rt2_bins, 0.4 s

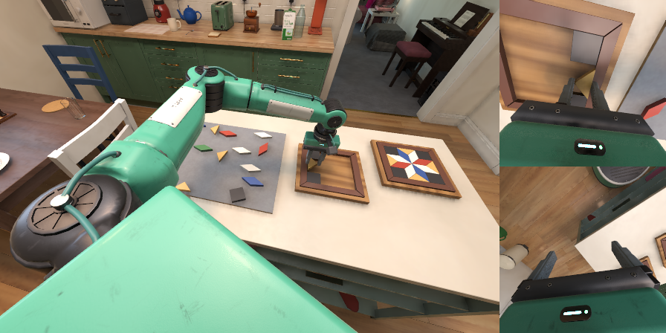R 458 -460 308, 0 0 -100, 0 100 0, 110. L 646 144 47, -1 -1 -100, -43 90 0, 33. Base. Head 38 49. Camera 117 46 577, 51 40 -76, 61 -79 0

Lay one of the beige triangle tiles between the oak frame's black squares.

0 128 128 128 128 128 128 0 128 128 121 128 128 128 254 128 128 128 128 128
